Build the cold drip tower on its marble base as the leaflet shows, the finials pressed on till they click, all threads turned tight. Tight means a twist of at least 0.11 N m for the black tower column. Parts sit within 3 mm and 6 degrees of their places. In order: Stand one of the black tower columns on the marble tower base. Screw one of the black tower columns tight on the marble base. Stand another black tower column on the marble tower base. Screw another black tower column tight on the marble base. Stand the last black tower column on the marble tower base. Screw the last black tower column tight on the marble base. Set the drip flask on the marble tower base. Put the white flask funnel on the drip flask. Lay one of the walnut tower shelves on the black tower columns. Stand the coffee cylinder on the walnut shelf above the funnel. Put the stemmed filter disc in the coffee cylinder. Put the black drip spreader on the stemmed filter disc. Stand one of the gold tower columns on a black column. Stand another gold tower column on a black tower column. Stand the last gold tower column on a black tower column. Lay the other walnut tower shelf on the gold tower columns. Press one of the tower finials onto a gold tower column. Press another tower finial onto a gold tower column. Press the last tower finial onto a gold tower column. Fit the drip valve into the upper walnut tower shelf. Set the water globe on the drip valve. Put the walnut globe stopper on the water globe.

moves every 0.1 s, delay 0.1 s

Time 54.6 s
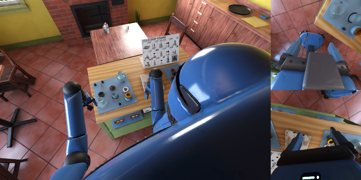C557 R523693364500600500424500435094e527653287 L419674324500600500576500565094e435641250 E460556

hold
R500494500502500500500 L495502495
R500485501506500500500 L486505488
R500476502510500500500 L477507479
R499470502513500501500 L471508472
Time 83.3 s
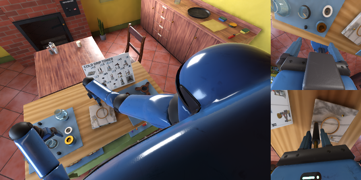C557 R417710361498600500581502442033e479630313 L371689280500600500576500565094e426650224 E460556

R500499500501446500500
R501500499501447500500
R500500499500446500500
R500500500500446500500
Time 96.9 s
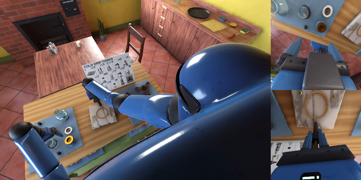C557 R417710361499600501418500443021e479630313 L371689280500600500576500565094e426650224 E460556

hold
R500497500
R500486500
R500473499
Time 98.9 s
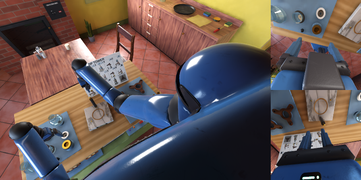C557 R417672361498600500417498444035e479631312 L371689280500600500576500565094e426650224 E460556

B497519461
B498510478
hold
hold
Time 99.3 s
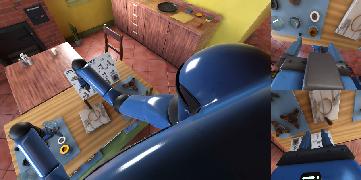C556 R418672361498600500417499444035e480631313 L372690280500600500576500565094e426650225 E460556

hold
hold
hold
hold
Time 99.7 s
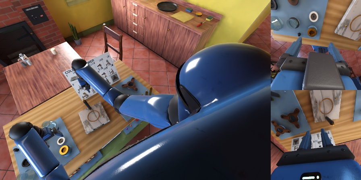C557 R417672361498600500417498444035e479631312 L371689279500600500576500565094e425650224 E460556

hold
hold
hold
R509502500500496500503
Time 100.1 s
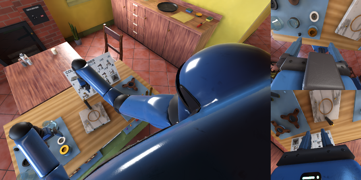C557 R417672361498600500417498444035e480631312 L371689280500600500576500565094e426650224 E460556

R519505498500491500500
R527507496500488500500
R531508496500485500500
R534509496500484500500
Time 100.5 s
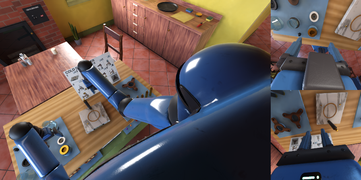C557 R426674360498600500426498432035e485635310 L371689280500600500576500565094e426650224 E460556

R535510496500483499500
R535510497500483499500
R535510497500483499500
R535510496500483500500
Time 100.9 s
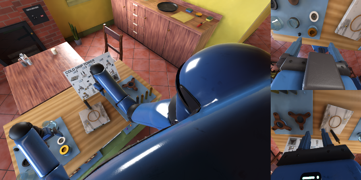C557 R442679359499600499447499415038e495643305 L371689280500600500576500565094e426650224 E460556

R535510496501484500500
R535509496501484499500
R535509496500483499500
R535510496500483499500
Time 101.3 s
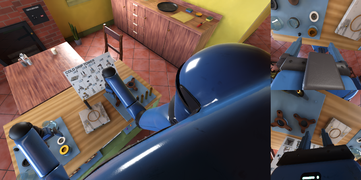C557 R459684357499600500473499404038e508649298 L371689280500600500576500565094e426650224 E460556

R535510496500484499500
R534510497500484500500
R534510497500483500500
R534509496500483499500
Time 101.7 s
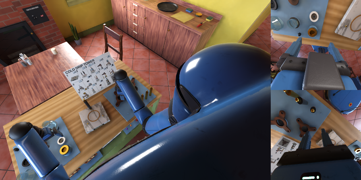C557 R475688356499600500499500400038e517652291 L371689280500600500576500565094e426650224 E460556

R532509496500485499500
R526508497501488500500
R519505498501490500500
R510502499
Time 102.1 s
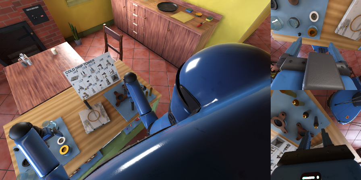C557 R486692354499600500517500402038e521653286 L371689280500600500576500565094e426650224 E460556

R503501500500499499500
hold
hold
R500509499
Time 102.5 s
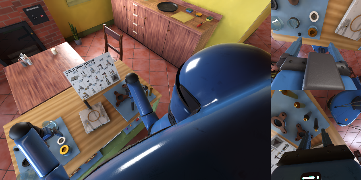C557 R488692354500600500520500402038e522654285 L371689280500600500576500565094e426650224 E460556

R500521499
R500529499
R500533500
R500534500
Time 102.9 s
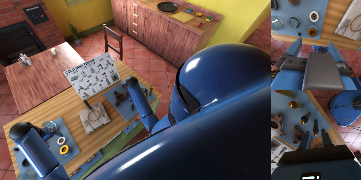C557 R487704354500600500520500402038e523654283 L371689280500600500576500565094e426650224 E460556

R500531500500500500500
R500523499
R500516499
R500508499
